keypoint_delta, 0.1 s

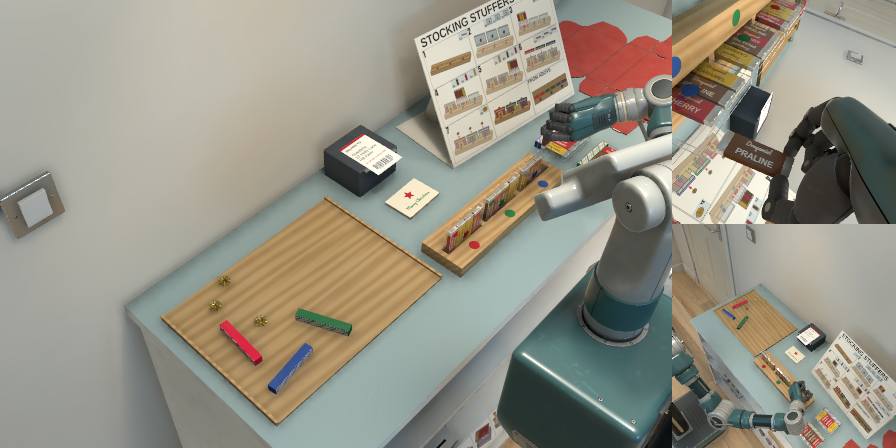R 415 989 1217, -65 38 65, -69 4 -72, 10, tips 18 30 106, 18 64 108, 6 45 65, -10 43 57, -22 41 52. Base. Camera 1149, -1 73 69, 100 2 0

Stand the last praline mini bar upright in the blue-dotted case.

R502507500494498497501497503t500502499i501496499m500500500r500501499l500500500 B500500500
